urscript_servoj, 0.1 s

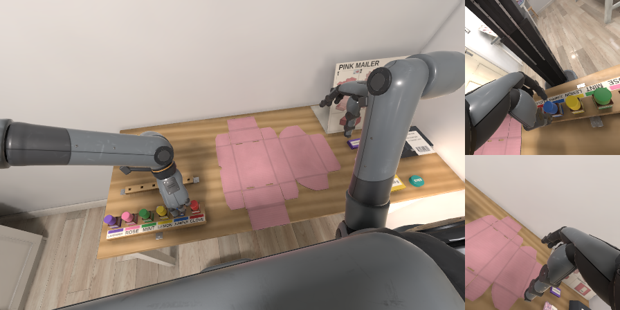R joints 6 16 23 138 26 -111 -2, 436 -381 320, 0 0 -100, 100 0 0, 96, tips 17 -13 122, 29 106 123, 6 107 125, -18 107 121. L joints 81 54 -105 116 113 -58 -101, 366 113 104, 10 3 -99, 95 30 10, 18, tips 17 -23 123, 26 -70 125, 6 -44 72, -13 -41 64. Torso joints 767. Base. Camera 120 -15 710, 54 -12 -83, -21 -98 0
servoj([0.1110, 0.2763, 0.4079, 2.4116, 0.4467, -1.9413, -0.0345]) # right
rq_move(0) # right
set_thumb([0.017, -0.013, 0.122]) # right
set_index([0.029, 0.106, 0.123]) # right
set_middle([0.006, 0.107, 0.125]) # right
set_ring([-0.018, 0.107, 0.121]) # right
servoj([1.4154, 0.9368, -1.8392, 2.0276, 1.9771, -1.0166, -1.7574]) # left
rq_move(208) # left
set_thumb([0.017, -0.023, 0.123]) # left
set_index([0.026, -0.070, 0.125]) # left
set_middle([0.006, -0.044, 0.072]) # left
set_ring([-0.013, -0.041, 0.064]) # left
set_torso([0.767])
set_base([0.000, 0.000, 0.0000])

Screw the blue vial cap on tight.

servoj([0.1074, 0.2743, 0.4069, 2.4114, 0.4447, -1.9368, -0.0366]) # right
servoj([1.3989, 1.0572, -1.8703, 2.0951, 1.9675, -0.7751, -1.4322]) # left
rq_move(206) # left
set_middle([0.006, -0.044, 0.074]) # left
set_ring([-0.013, -0.040, 0.067]) # left
set_torso([0.769])
set_base([0.000, 0.000, 0.0004])
